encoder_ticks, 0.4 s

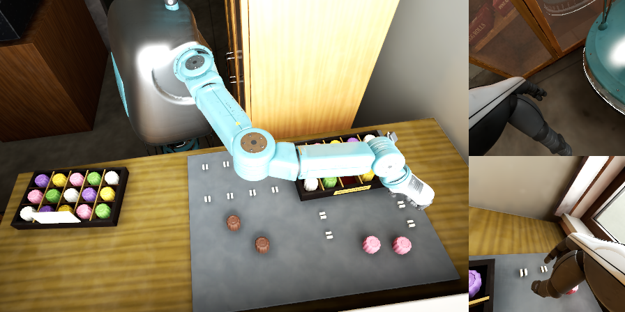R joints 113 94 -102 72 74 -54 47, 457 -730 906, 18 12 -98, 51 -86 -1, 26, tips 15 18 124, 15 75 125, 7 43 74. L joints -21 23 -19 52 32 3 -2, 40 350 362, -34 0 -94, -94 0 34, 96, tips 15 12 123, 21 -106 124, 4 -106 125. Torso joints 209. Base. Camera -64 -896 1642, 20 55 -81, 91 -42 -6
3335,3115,889,2869,2886,1438,2588,26,15,18,124,15,75,125,7,43,74,1806,2310,1829,2641,2407,2079,2028,96,15,12,123,21,-106,124,4,-106,125,209,0,0,2048

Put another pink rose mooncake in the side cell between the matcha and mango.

3362,3221,904,2899,2836,1390,2468,27,15,18,124,15,75,125,7,43,74,1797,2310,1841,2657,2408,2072,2020,96,15,12,123,21,-106,124,4,-106,125,206,0,0,2048
